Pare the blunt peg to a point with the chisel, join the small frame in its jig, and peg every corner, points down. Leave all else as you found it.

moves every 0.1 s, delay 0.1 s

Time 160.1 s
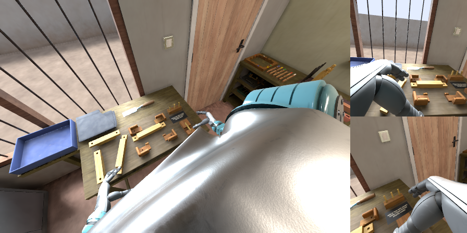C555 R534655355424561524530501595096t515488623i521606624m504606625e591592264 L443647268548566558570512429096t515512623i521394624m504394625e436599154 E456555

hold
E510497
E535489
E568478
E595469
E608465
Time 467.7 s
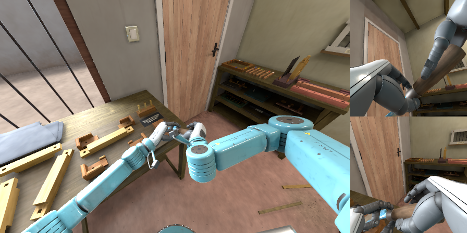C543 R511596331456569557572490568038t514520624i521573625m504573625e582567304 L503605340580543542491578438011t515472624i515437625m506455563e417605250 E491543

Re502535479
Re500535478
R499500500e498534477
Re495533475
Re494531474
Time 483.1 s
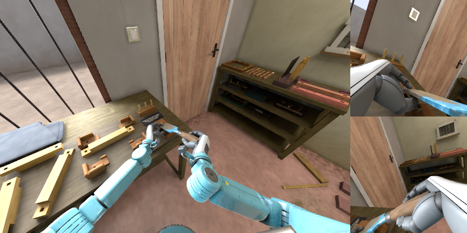C543 R514602328452550572581494559026t515524624i521566625m503565625e581609261 L483627364569536563561517423009t514468623i515433625m507456574e430607253 E491543

L508514502497499500500t494518503
Lt495519503
L509514502t495520503
R501501503 Lt495520502
R499501505 L509514503t495521502i498499501
R497501508 L508514504499500500500t495522502
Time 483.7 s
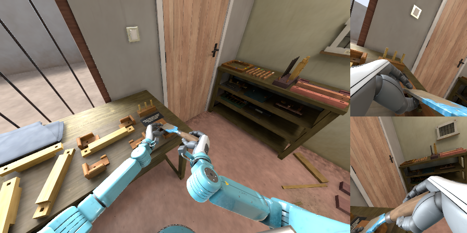C543 R514602328452550572581493559026t515524624i521566625m503565625e581609261 L482627364569536562561515423009t514469624i516433625m507456574e428607254 E491543

R495502510 L507514505t495522502
R494504512 L507514506t496522501i498498500
R493505513 L507514506t496522501i498497500
R492506514 L508515506t496521501
Li498499500
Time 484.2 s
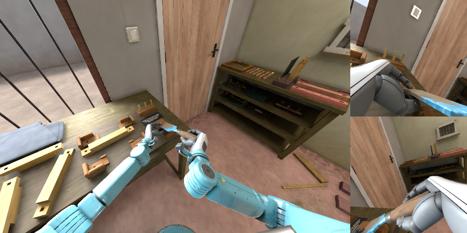C543 R512602331452550572581493559026t514524624i521565625m503565625e578610263 L481627366570536562561516422015t515474624i516432626m507456574e428607255 E491543

hold
Rt503522494 L510514503t496515502i498502500
Lt496514502
Lt496513502i498503499
R496505509 L510514504t496513501
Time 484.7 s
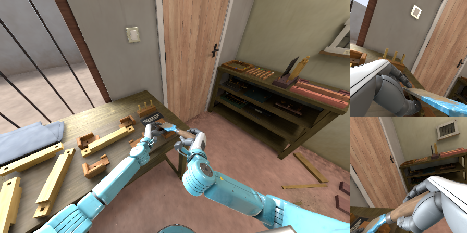C543 R512602332452550572581493558026t513524624i521565625m503565625e578610263 L481627366570536562561516422018t515477625i515430626m507456574e428606256 E491543

R495505510e497499506 L509514506t496512501i498504499
R494506512 L508515507t496511501
R493507513 L508515507t496510501i498504499
R493507513 L507515508t496508501i499505499
R492507513 L507515508t496506500
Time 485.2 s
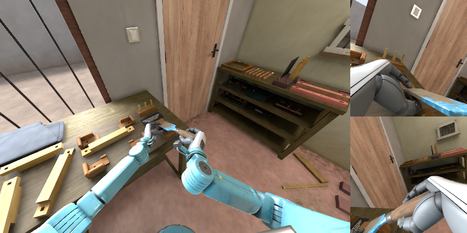C543 R511602333452550572581493558025t512525624i521565625m503565625e577609265 L480627367571536561560515422021t515479625i515430626m507456574e427606257 E491543

R493507513 L508515508t496503500i499506499
Lt495500499
Lt495497499i499507498
Lt495495499
Lt495493500
Lt495491500i499508499
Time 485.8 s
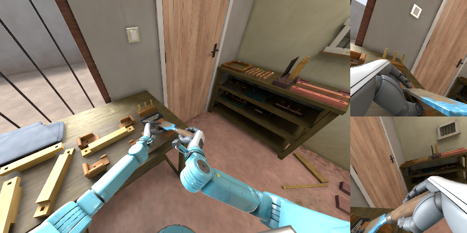C543 R510602334452550572581494558025t512525624i521565625m503565625e576609266 L479627368571536561560515422025t515483625i515430625m507456574e427605258 E491543

Lt496489499i500509498
Lt495488499
Lt495486499i500510498
Lt495485498i500511498
Lt495483498i500512498
Lt496482497i501513498
R495507510 L507514506t496481496i501514497
R496507509 L507512504t496480496i501515497
R497506507 L506511503t496479495i501516496
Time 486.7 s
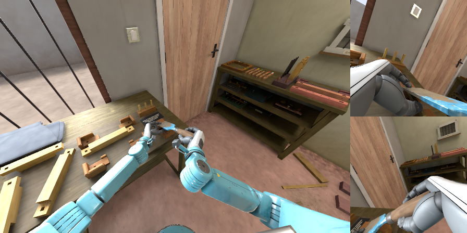C543 R510602334452550572581493558025t512525624i521565625m503565625e576609266 L480627367571536561560515421023t515480626i515428626m507456574e427606258 E491543

R498506506 L505509501t498484496i501516496
R498505505 L504507499t501495499i501516496e501500499
R499503502 L503505495498500500500t503509502e496499498
R499503501 L503504494t503512503i501516496
R500503501 L503503494t502510502i501517496
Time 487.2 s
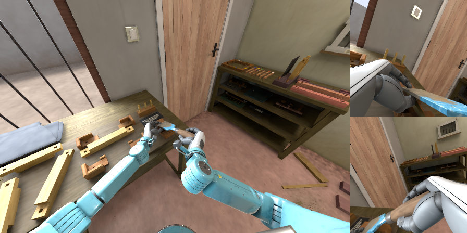C543 R511602332451550572581494559026t513524624i521565625m503565625e577609263 L479627367569536563562516423005t513463622i515430626m507456574e426605256 E491543

R500502500 L504501493
R500502500 L504500493i502517496
L505499494i502516496
R500502500 L504500496
R501501499 L504501496i501510497
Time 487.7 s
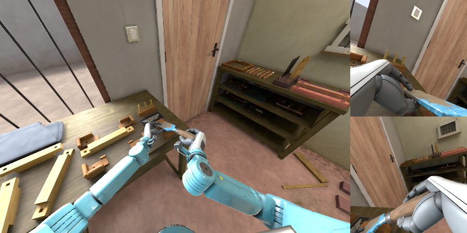C543 R511602332451550571581494559026t513524624i521565625m503565625e577609262 L480625365569537563562516423011t515473624i515437625m507456574e425605255 E491543

R501501499 L505501497i501508497
R501501499 L505501498i500505498
R501502498 L506501498i500504498
R502502498 L506500498t502501500i499502499
R502501498t502522494 L506500498i499500500
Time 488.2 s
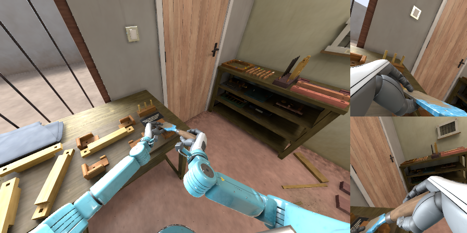C543 R512602331451550572581494559026t514524624i521565625m503565625e578609261 L481624364569537562562515423010t514473624i516441624m507456574e425605255 E491543

R501501499 L505500499t503501501i499499501
R500501499 Li499497501
Li499497501
Li499496500
Li499496501
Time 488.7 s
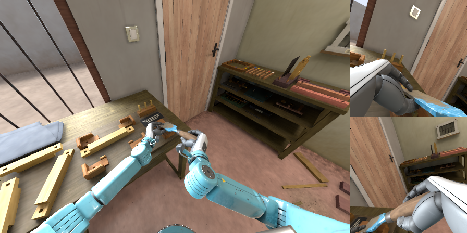C543 R513603330452550572581494559026t514525624i521566625m503565625e579609261 L483624364569537562561515422012t515474625i515438625m507456574e426606255 E491543

Li499495501
R498500498500499500500t500522494 L501500502
R498500497 L501501502501499500500t502500499i500498500
L501501502501499501500
R500500498 L501501501
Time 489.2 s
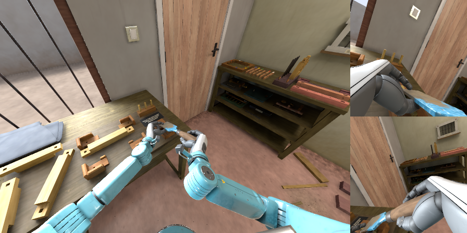C543 R512603329452550571581494559026t513524624i521566625m503565625e578609260 L484624364569537563562516423015t515475625i515433625m507456574e427606255 E491543

R500500498 L501501502501500501500t502499500
R501500498
hold
L500501501t501498500
L500502501
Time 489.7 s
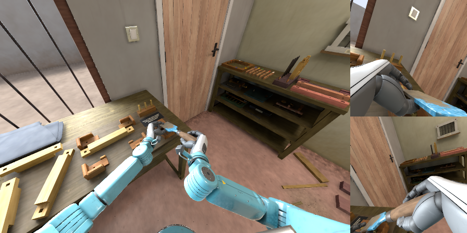C543 R512603329452550572581494559026t513524624i521566625m503565625e579610260 L484625365569537563562517423016t516475624i515433625m507456574e428606255 E491543

Lt500498500
hold
hold
R501499501 L500501500t499499500
R502498502499499499500 L500502500
R502498502
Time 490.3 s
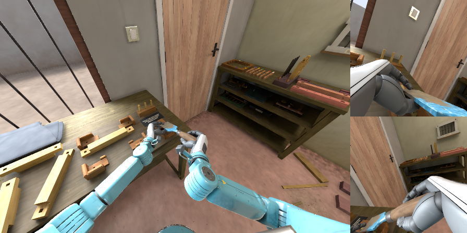C543 R513603329452551571581494559026t513524624i521565625m503565625e579610260 L484625365568537563562517423014t516474624i515432625m507456574e429606255 E491543

R500498501 L499502500
Re501498505 L499503500t500501500
R499498501
R500499501499499500500 L500504500
R500499501
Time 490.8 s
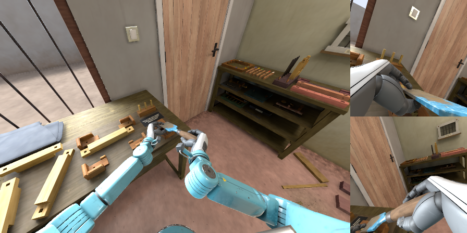C543 R513602330452551571580494559026t513524624i521565625m503565625e579609262 L484626365569536563562517423015t515474624i515432625m507456574e429606255 E491543

L499504499
R499499500500500499500
hold
Rt500522493i499488496m501492497
L500504500
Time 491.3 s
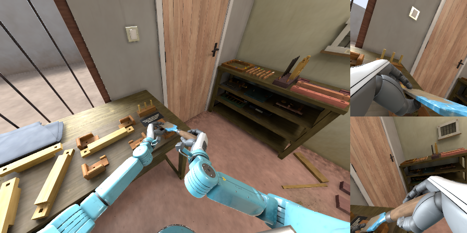C543 R513602330452552570580494559026t513524624i521565625m503565625e579609262 L484626365569536563562517423015t515474624i516432625m507456574e429607254 E491543

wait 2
L500505499
L500506499i499499500
L499507499500500501500
R500500501 L499508499i498500500
L499509498
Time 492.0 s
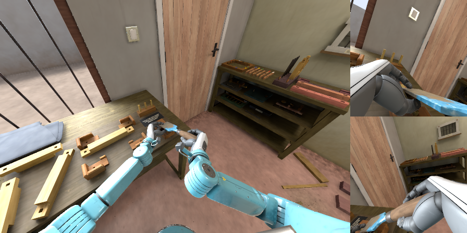C543 R513602330452552570580494559026t513524624i521565625m503565625e579609262 L483626365568536564561519423016t515474624i516431626m507456574e430607254 E491543

R499499501 L499510498
L499511499e499500500
L498512499498500501500i498503499
Lt499500500
Li498504499
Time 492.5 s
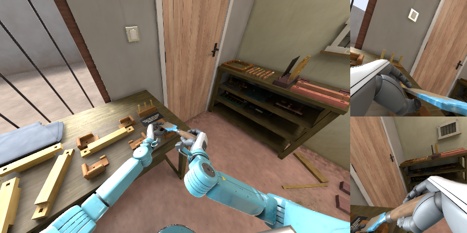C543 R512602330452552570580494559026t513524624i521565625m503565625e578609263 L483627365568535564561520423016t516474624i516430626m507456574e430607254 E491543

Li497504499
Lt498500500i497505499
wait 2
R499500502 Li498506499
hold
R499500502 Lt498499500i498507499
hold
Rt499522494i500488497 L499512498
R499501502 Lt498499500
Li498508498
R498501502
R497501503 L498513498t497500500
R497501504 L497515498
R496501505 L497516497i498509498
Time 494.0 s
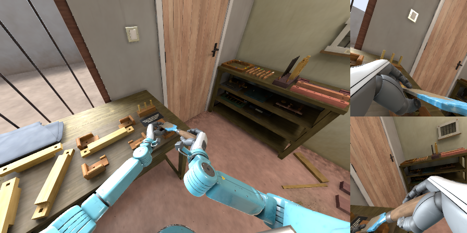C543 R512602331452552571580494559026t512524624i522565625m503565625e578609263 L483626365568535564561521423015t515474625i515431626m507456574e430607254 E491543

R495501506 L496516497t497500499
R495501507 L495516498
R494502508 L495517500i498510497
R494503508 L494517501i499511497
R493504509 L494517502
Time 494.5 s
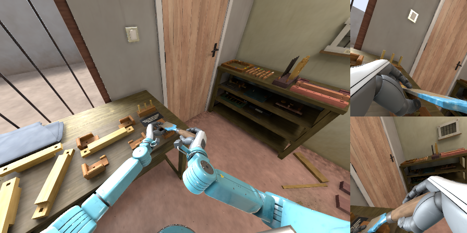C543 R511601332452552571580494559025t511525624i522565625m503566625e577609264 L482626366569535564561521423016t515475624i515431626m507456574e430607255 E491543

R492504510 L493517502
R492505510t506522494 L493517502
R491505511 L493517502
R490506512 L492517503
R491505512 L493516503t497499500
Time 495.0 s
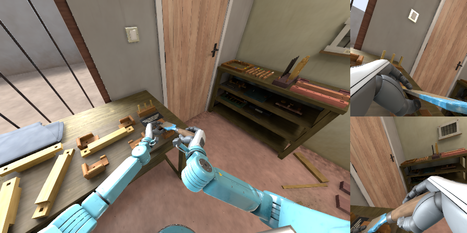C543 R510601333452552570580494559025t513525624i522565625m503565625e575609265 L481627368569535564561521423015t515475624i515434625m507456574e430607256 E491543

R490506513 L493516503i498506498
L493517502i498504499
R492506511
Li498505499
Lt495498500
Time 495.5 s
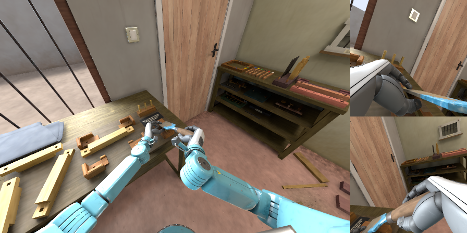C543 R510600334452553570580494560025t513525624i522565625m503565625e574609266 L480627369569535564561520423015t517475624i515434625m507456574e430606257 E491543

Li498505499
R492506510 L496515501
R491507511 L495515502t494498499i498505499
R490507512 Li498504499
R491506513 L495515503
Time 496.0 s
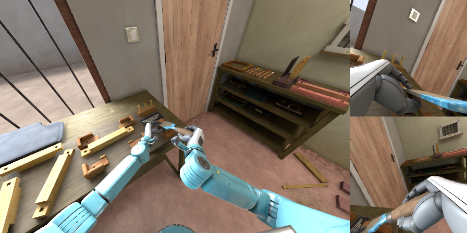C543 R509600335452553570580494560025t513525624i522565625m503565625e574609266 L479627369569535564561520423015t517474625i515433625m507456574e430606257 E491543

R491506512 L496515502t494499499i499505499
R492506511 L496515502t493499499
R492506510 Li499507499
R493506510
L498515501
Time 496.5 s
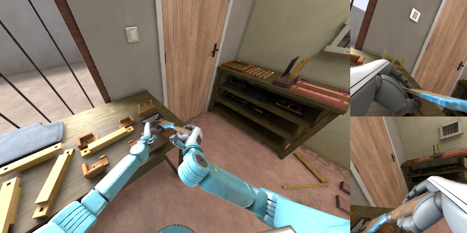C543 R508600336452552570580494560025t513525624i522565625m503565625e573609267 L478627370568535564561520424015t516474624i514431626m507456574e430606257 E491543

Li500507498
Lt492499499
R494506509 L498514501498500501500i500507498
R497506504 L500508502500500503500
R501506500 L502501502502499504500t491498500
R504505497e508499496 L505500499i500507499
R505503495e508499497 L508501494
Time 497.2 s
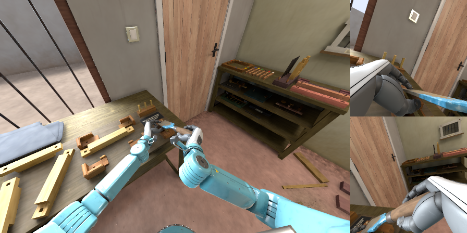C543 R509601335452553570580494560025t514525624i522565625m503565625e574609265 L479626370567536565561523424014t515474624i515433625m507456574e431606256 E491543

R507501493e508499496 L509502490
R507501492 L509502489t495503500i499503499
R507500492 L509503489t496505500i499502499e498502495
R506500492 L508504490t497506500i499501499e498502495
R502500497 L505507493t498507501i499501500e501503495
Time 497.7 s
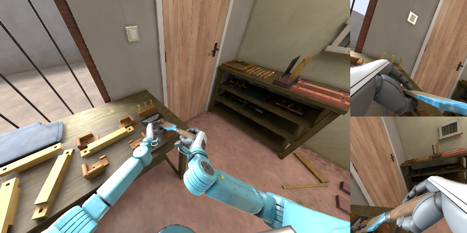C543 R512602331452552570580494560026t514524624i522565625m503565625e578609263 L483626366567536565561524425008t511469624i515435625m507456574e431607253 E491543

R498500503 L502511495t499508501e505503494
R496500506 L499514496t499509501i499501500
R494501508 L498518497t500510501
R493502509t502522494 L497518499i500503499
R492502510 L496517502t497508501
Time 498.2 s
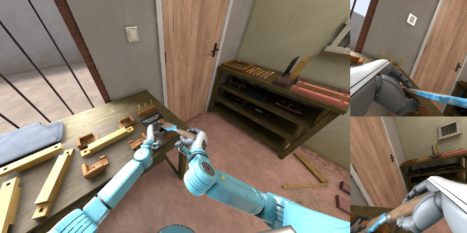C543 R512601331452552570580493560025t514525624i522565625m503565625e578609264 L483626365567534566561525425014t515473624i515430626m507456574e432608253 E491543

R492503511 L495515504497500501500i498507499
R491504513 L494515505t494505501i498507499
R490505514 L493515507t493504501i498507499
R490504514 L494516506t492501500
R492502511 L495515504t491499499i499510498
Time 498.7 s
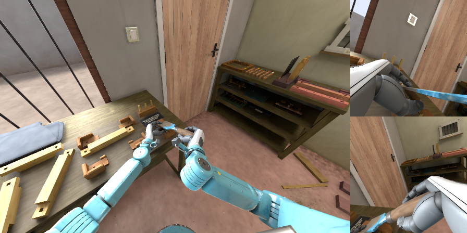C543 R510601334452552570580494560025t513525624i522565625m503565625e575609265 L481627367567534566561525425023t519480625i516428626m507456574e432608254 E491543

R491503512 L495515505t490497499i498510498
R491504512 L495516504t489495499i498510498
Lt489493499i498509498
R493506509 L497516501t489493498i499510498
Lt489493498
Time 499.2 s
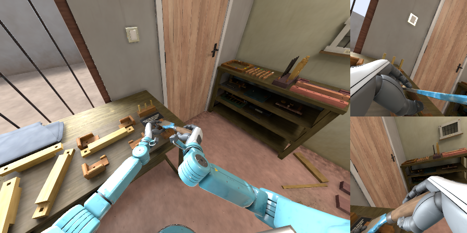C543 R508600336452552570580494560025t512525624i522565625m503565625e573609267 L480627369567534566561525425021t518479625i515430626m507456574e432607256 E491543

Lt489493497
R495505507 L498512501
R498505503 L499505502t490495498i499511497
R500505500 L501501501496500501500
R502504497e507499497 L504502497
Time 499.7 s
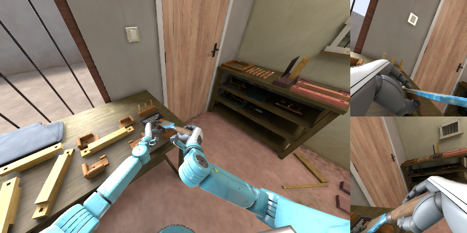C543 R509601335452552570580494560025t513525624i522565625m503565625e574609266 L480626369567535566561525425013t514473624i515433625m507456574e431607256 E491543

R504503494e508499497 L506503493
R506501492 L507503491t496500500i500506499
R507500492 L508503490
R507500492 L508503491t498504501i499504499
R505500494 L507506492t500506501
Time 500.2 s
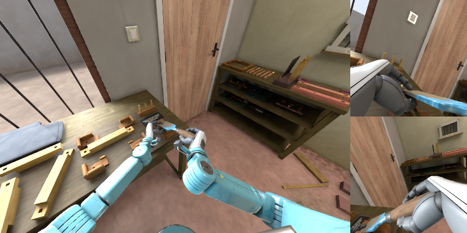C543 R512602331452552570580494560025t513525624i522565625m503566625e578609263 L482625366567536565561523424007t510468623i515436625m507456574e430607254 E491543

R501500500 L504510494t501507502i499503499
R497500505 L501514496t501508502i499502499
R495500506 L499519497t501508501
R494501508 L498520498t501507501i499504499
R493502510 L496520501t500507501
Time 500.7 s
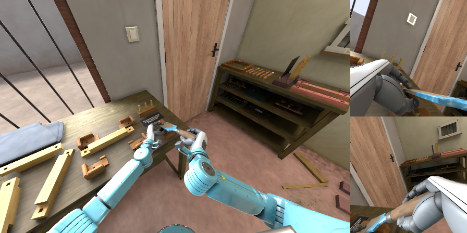C543 R512601331452552570580494560025t513525624i522565625m503566625e578609263 L483626365567535566561525425012t514472624i515432625m507456574e432608253 E491543

R491503512 L495519503e499499502
R490504513 L494518505t497505501
R490503514 L494518505t496504500
R491503512 L494517504i498509499
R489504514 L493518506t494500499i498509498
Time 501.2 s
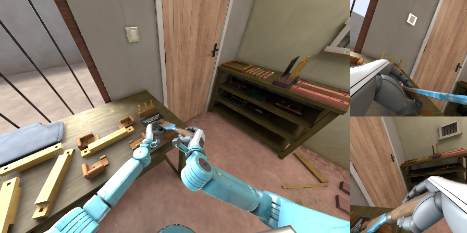C543 R510601334452552570580494559025t513525624i522565625m503566625e575609266 L481627367567534566561525425020t518478625i516430626m507456574e432608254 E491543

R488505516e492499509 L492518507t494498499i498509498
R490506513e495499507 L494513507t493496499
R496506506e501500501 L498505505t493495499
R501505500e504500496 L502501501497500500500t493495499
R505502493e507500494 L505499496t492495499i499509498
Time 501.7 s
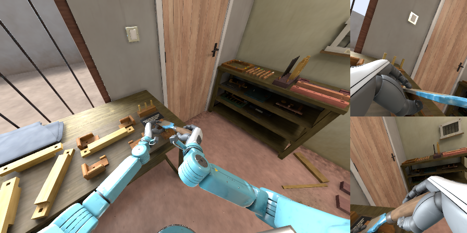C543 R509601335452553570580494560025t513525624i522565625m503566625e574609266 L480626369567535565561524424019t518478625i514431625m507456574e431606255 E491543

R507500491 L507500492
R507499491 L507502491i499506499
R508499491 L508502490t497499500i499505499
R508499490 L509503490t499500500i499505499
L507505491t500502501i499505499
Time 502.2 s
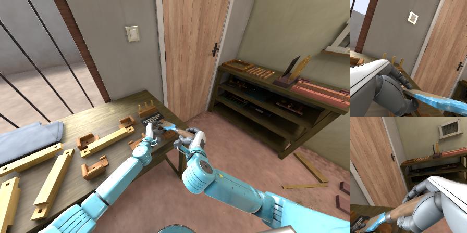C543 R511602332452552570580494560025t513525624i522565625m503566626e578609263 L482625366567536565561523425011t511471624i515434625m507456574e430607254 E491543

R501499499 L503510495
R497500504 L500514497t501503501i499503499
R495500506 L499519497t501503501i499503499
R494501509 L497520498t501504501i499503499
R493501510 L496520501
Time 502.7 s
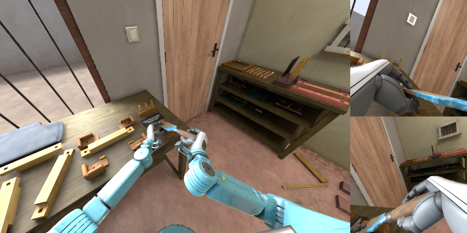C543 R512602331452552570580493560025t513525624i522565625m503566625e578609263 L483626365567534566561525425012t514472624i515432626m507456574e432608252 E491543

R491502512 L494519504t499505500
R491503512 L494518505
R492502511 L495517504i498509498
R490503513 L494517505i497509498
R489504515e493498509 L492517506t496500499
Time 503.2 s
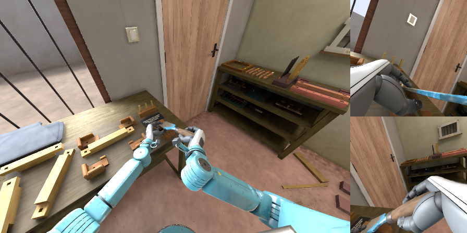C543 R510601334452552570580494559025t512525624i522565625m503566625e575609266 L481627367567534566561526425018t517477625i516430626m507456574e433608254 E491543

R487506516 L492518507t495499499
R490506513 L494513507t495498499e494497506
R496505505 L498504505i499509498e489495507
R504501495 L503497499t491498500
R507500491 L507497494t491499500
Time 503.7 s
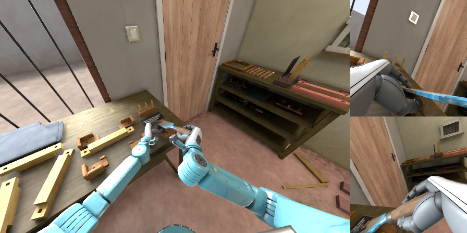C543 R508601335452553570580494560025t513525624i522565625m503566625e574609266 L480627369567535565561523424016t519475624i514431625m507456574e431606255 E491543

R508500491 L507499492t493499500
R508499491 L507501491
R508499491 L508502491i499503499
R508499490 L508503490t498502501i498502500
R505500493 L506506492t500502501
